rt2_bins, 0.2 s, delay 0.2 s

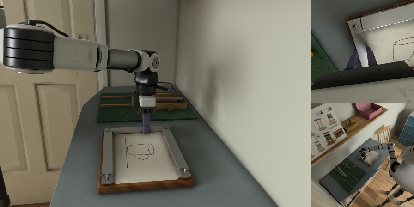R 713 -52 35, 0 0 -100, 0 -100 0, 25. Base. Camera 611 -831 402, 16 93 -34, 99 -16 2

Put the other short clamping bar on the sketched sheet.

0 128 127 128 128 128 128 166 128 128 128
